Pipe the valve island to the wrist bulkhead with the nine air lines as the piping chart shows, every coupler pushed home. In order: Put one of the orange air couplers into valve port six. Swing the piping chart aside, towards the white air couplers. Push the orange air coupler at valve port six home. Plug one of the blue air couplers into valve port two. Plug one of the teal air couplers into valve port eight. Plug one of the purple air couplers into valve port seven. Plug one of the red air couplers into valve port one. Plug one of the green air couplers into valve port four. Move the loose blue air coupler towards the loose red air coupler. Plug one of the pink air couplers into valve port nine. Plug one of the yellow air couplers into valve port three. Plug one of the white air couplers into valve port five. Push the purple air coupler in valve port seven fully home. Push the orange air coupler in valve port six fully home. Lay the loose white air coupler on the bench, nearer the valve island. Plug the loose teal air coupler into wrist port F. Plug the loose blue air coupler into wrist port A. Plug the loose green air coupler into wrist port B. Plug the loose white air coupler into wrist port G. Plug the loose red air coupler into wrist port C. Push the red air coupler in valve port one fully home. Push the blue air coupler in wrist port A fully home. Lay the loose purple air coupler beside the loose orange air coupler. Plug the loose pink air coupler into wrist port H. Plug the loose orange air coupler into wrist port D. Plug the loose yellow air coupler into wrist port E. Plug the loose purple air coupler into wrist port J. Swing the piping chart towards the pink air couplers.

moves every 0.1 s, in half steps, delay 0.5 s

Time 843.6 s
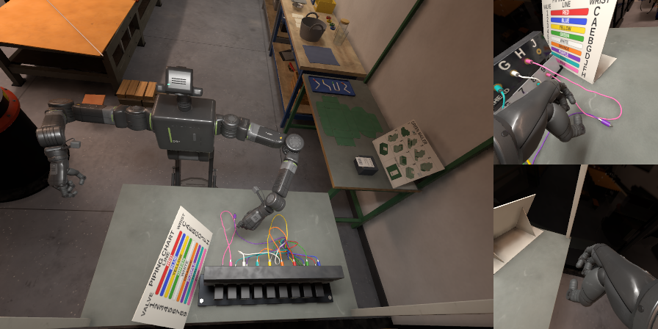C554 R367724357536593495487499401014t517526606i517568608m507543574r490540566l478539560e318711448 L537775357475593525564497576012t517473606i518434608m506457574r490459566l479461560e591711433

L485526511500542500500e482508457
L488530509500542502500e480512457
L492538508500542502500
L496542504500540502500
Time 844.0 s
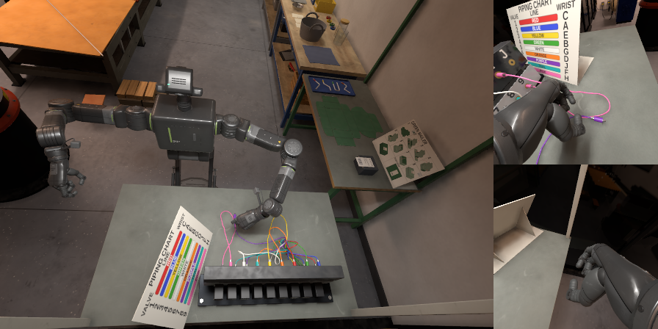C554 R367724357536593495487500401014t517526606i517568608m507543574r490540566l478539560e318711448 L533778361482593531584498555012t517473606i518434608m506457574r490459566l479461560e589712426

L498538502502534502500
L500528500500526500500
L500514500500514500500
hold
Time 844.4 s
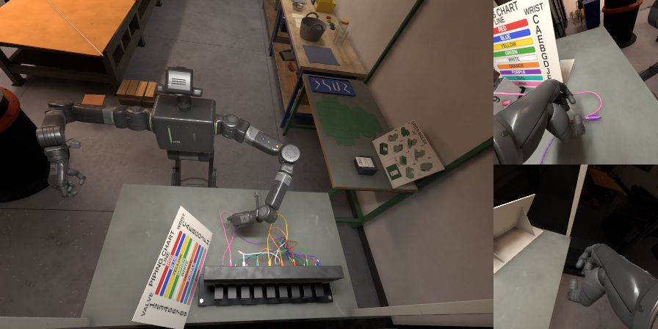C554 R367725357536593495487500401014t517526606i517568608m507543574r490540566l478539560e318711448 L531784363490593534596499529012t517473606i518434608m506457574r490459566l479461560e585714418

hold
hold
L503506518
L506516536500502500500
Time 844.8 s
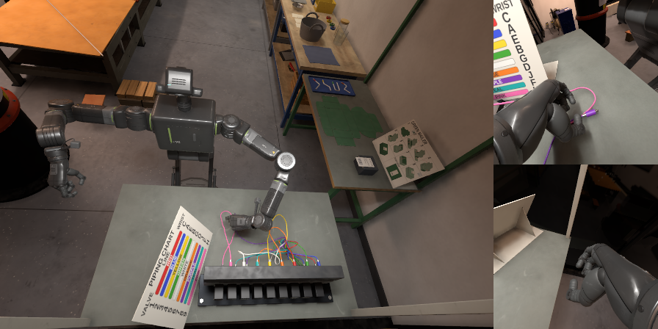C554 R367724357536593495487500401014t517526606i517568608m507543574r490540566l478539560e318711448 L530791364498593536600500505012t517473606i518434608m506457574r490459566l479461560e581718410

L512526555
L511530559498504498500
L510534548
L505534532e505504512
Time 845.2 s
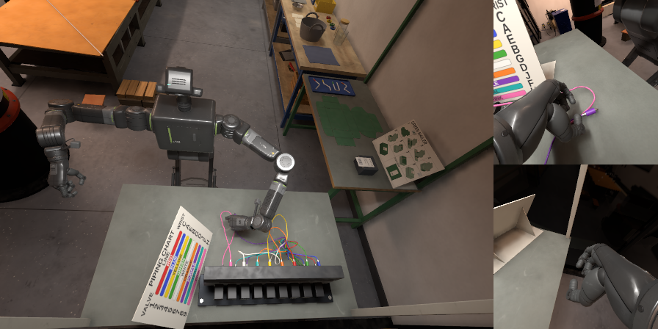C554 R367724357536593495487500401014t517526606i517568608m507543574r490540566l478539560e318711448 L530792364498593536600500503012t517473606i518434608m506457574r490459566l479461560e580718410

L503528514
L502520506
L502512502
L500504500
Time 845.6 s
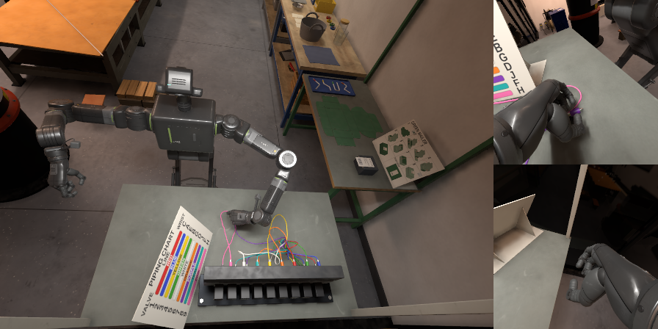C554 R367724357536593495487500401014t517526606i517568608m507543574r490540566l478539560e318711448 L532797374500593536600500501012t517473606i518434608m506457574r490459566l479461560e584719416

hold
hold
hold
hold
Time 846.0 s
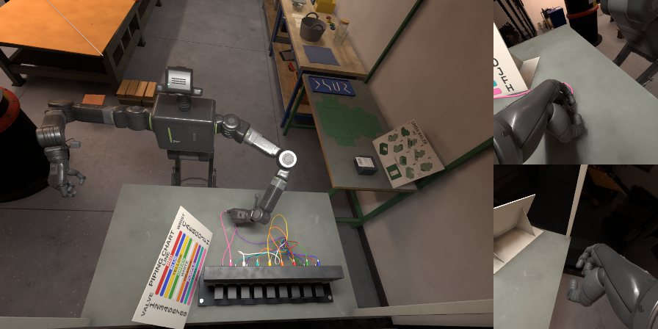C554 R367724357536593495487500401014t517526606i517568608m507543574r490540566l478539560e318711448 L533802377500593536600499501012t517473606i518434608m506457574r490459566l479461560e584720417

L500500500
L500502500
hold
L502502500
L500500500
hold
Lr499501500
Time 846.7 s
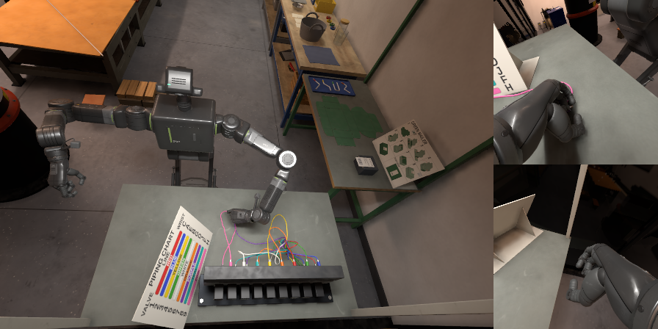C554 R367724357536593495487500401014t517526606i517568608m507543574r490540566l478539560e318711448 L533803377500593535600499501012t517473606i518434608m506457574r490459566l479461560e584720417

hold
L502498500
hold
L502500498
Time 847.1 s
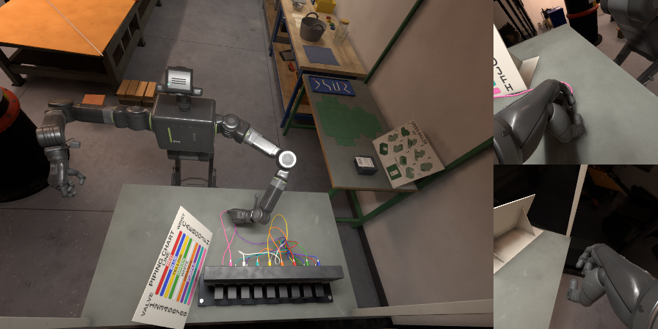C554 R367724357536593495487500401014t517526606i517568608m507543574r490540566l478539560e318711448 L532803377500594535600499501012t517473606i518434608m506457574r490459566l479461560e584721417

L498500494502500502500
L495500488
L495498484r501499500
L497498482
L499498482
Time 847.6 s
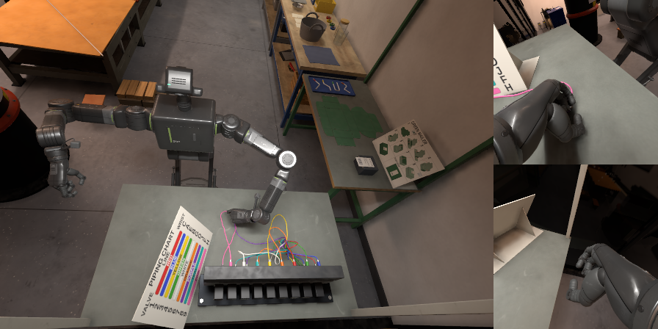C554 R367724357536593495487500401014t517526606i517568608m507543574r490540566l478539560e318711448 L533803377500594535600499501012t517473606i518434608m506457574r490460566l479461560e584720417

L499500482
L499500480
L501500482
L501498484
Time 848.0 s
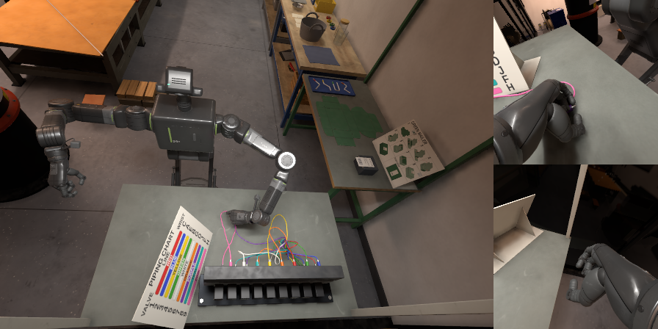C554 R367724357536593495487500401014t517526606i517568608m507543574r490540566l478539560e318711448 L532803375499593536600500501012t517473606i518434608m506457574r490460566l479461560e583721415

L501498488
hold
L500500498
hold
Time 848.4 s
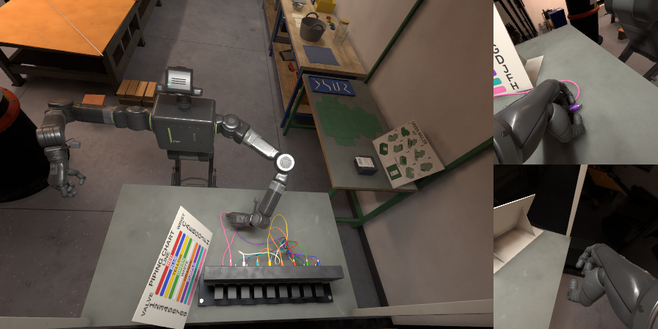C554 R367724357536593495487500401014t517526606i517568608m507543574r490540566l478539560e318711448 L531803372499593536600500501012t517473606i518434608m506457574r491459566l479461560e581722413

hold
hold
L500500500500490500500
L498500500500482500500
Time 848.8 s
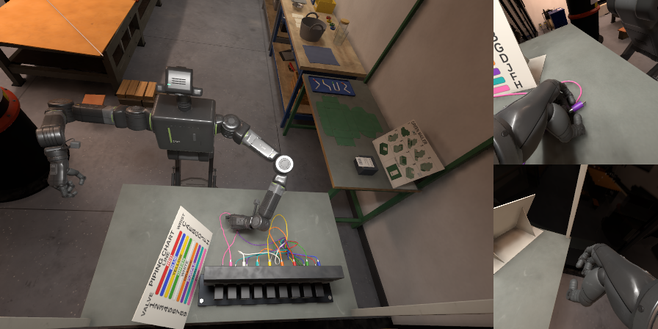C554 R367724357536593495487500401014t517526606i517568608m507543574r490540566l478539560e318711448 L531803369499593536600500501012t517473606i518434608m506457574r491459566l479461560e580722411

L498500500500484500500
hold
hold
hold
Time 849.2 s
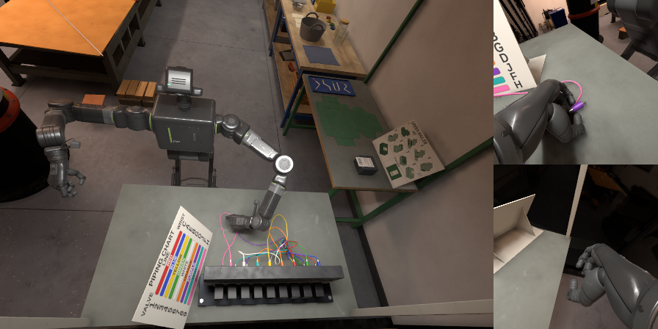C554 R367724357536593495487500401014t517526606i517568608m507543574r490540566l478539560e318711448 L531803369499593536600500501012t517473606i518434608m506457574r491459566l479461560e580722411

Lt500495500i500505500
hold
Li501505500
Lt500498500i501505500
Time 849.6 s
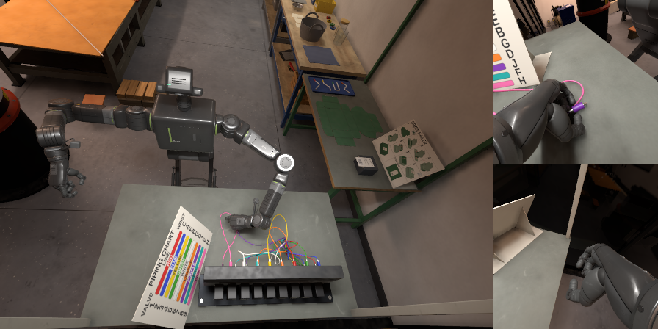C554 R367724357536593495487500401014t517526606i517568608m507543574r490540566l478539560e318711448 L531803369496593536599500510012t517473606i518434608m506457574r491459566l479461560e581722413

Li501505500
Lt500502500i500505500
Lt500503500i500506500
Li501506499
Li501506499
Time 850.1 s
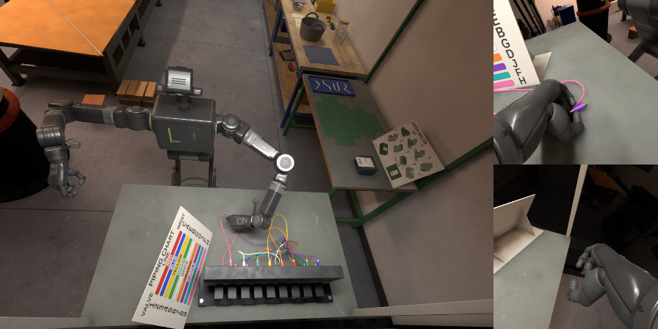C554 R367724357536593495487500401014t517526606i517568608m507543574r490540566l478539560e318711448 L531803369496593536599500510005t517468606i518439608m506457574r491459566l479461560e581722413

Lt500493498i501506496m500500499r499500499l500500499
Lt501486494i502511492m500500497r499500497l500500497
Lt502481491i504515488r500500497l501500497
L502498500i504516489m500500497r500500497
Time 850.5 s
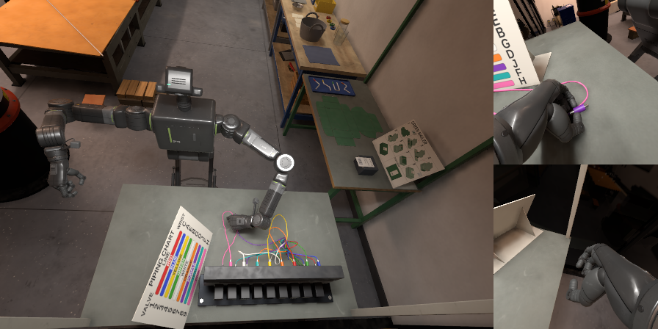C554 R367724357536593495487500401014t517526606i517568608m507543574r490540566l478539560e318711448 L531803369496593536599500510005t517470606i518444609m506457574r491459566l479461560e581722413

L500494500m500500497r500500497l501499498
L500486500t502483490i504517488m500500497r500500497l501500498
L500476500i504518488m500500497r500500497l500500498
L502466500m500500497r500500497l500500498
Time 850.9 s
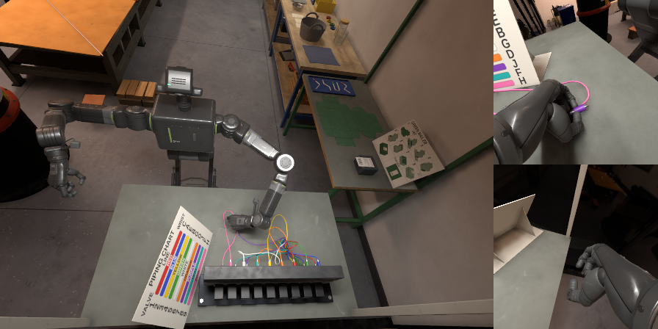C554 R367724357536593495487500401014t517526606i517568608m507543574r490540566l478539560e318711448 L531803369496593536599500510002t518468607i519445609m506457572r490460564l478461558e582722413

L500458500
L500464500m500500497r500499497l500499498e506482506
L500480500e502486500
hold
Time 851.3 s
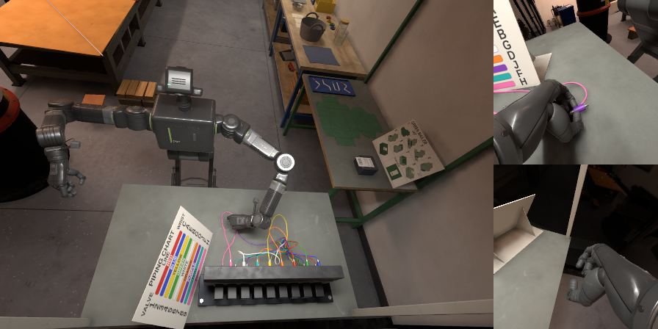C554 R367724357536593495487500401014t517526606i517568608m507543574r490540566l478539560e318711448 L531801369496593536599500510001t518467607i518445609m506456569r490460561l479460555e582722413

Lm500499498r500499499l500499499
hold
L502500500500502500500
L508502502500510500500r499499499
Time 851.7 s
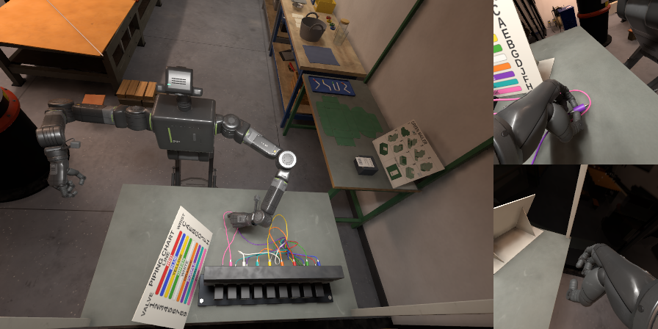C554 R367724357536593495487500401014t517526606i517568608m507543574r490540566l478539560e318711448 L531795369496593536599500510001t518467607i519445609m507456565r490459558l479460552e583719415

L516506507500518500500
L522510509500528500500
L528514511500534500500
L530516511500538500500
L528520511500534500500
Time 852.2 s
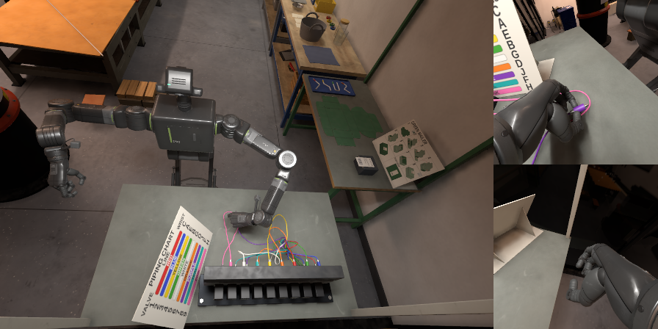C554 R367724357536593495487500401014t517526606i517568608m507543574r490540566l478539560e318711448 L531795369497593536600500509002t518467607i519445609m507455563r490458556l478458551e583718415

L518522507500524500500
L510522504500512500500
L504518502
L502512500
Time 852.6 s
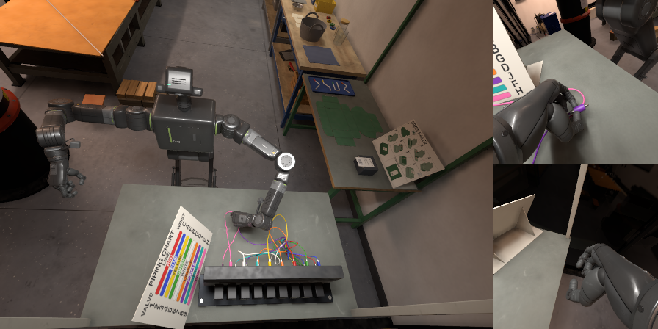C554 R367724357536593495487500401014t517526606i517568608m507543574r490540566l478539560e318711448 L536797371503593536599500490002t518467607i519445609m507455563r490458556l478458551e582720412

L500506500500500498500
hold
hold
hold
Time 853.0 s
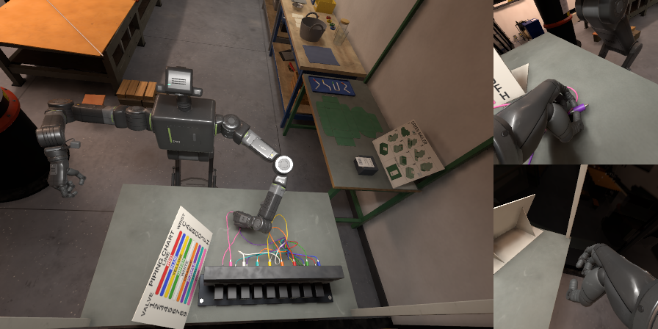C554 R367724357536593495487500401014t517526606i517568608m507543574r490540566l478539560e318711448 L539801372508593535597501476002t518467607i519445609m507455563r490458556l478458551e580722410

L502496508
L503494516500498502500
L503492524500494502500e515488521
L503492528500494500500
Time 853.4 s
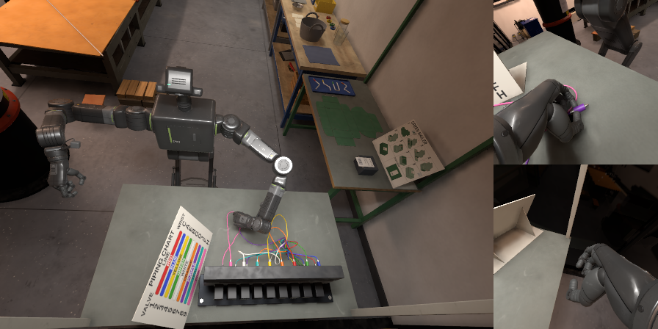C554 R367724357536593495487500401014t517526606i517568608m507543574r490540566l478539560e318711448 L539803372509593535597500475002t518467607i519445609m507455563r490458556l478458551e579723409

L503494528500494500500
L503498530500494500500
L503504528500494500500
L503506526500494500500
L503506520
